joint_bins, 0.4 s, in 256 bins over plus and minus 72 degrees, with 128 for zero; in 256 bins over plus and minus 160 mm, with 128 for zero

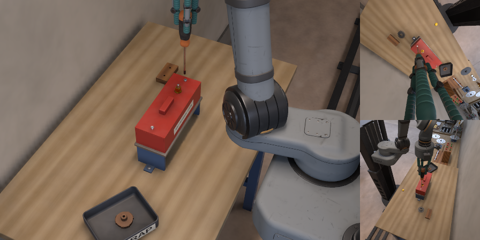R joints -10 53 14 85 -29 97 19, 468 -201 334, 1 -1 -100, -100 2 -1, 31. Torso joints 803. Base. Camera 70 694 1059, 28 -61 -74, -91 -42 0

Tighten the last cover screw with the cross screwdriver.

132 115 121 135 127 130 71 39 128 128 128 128
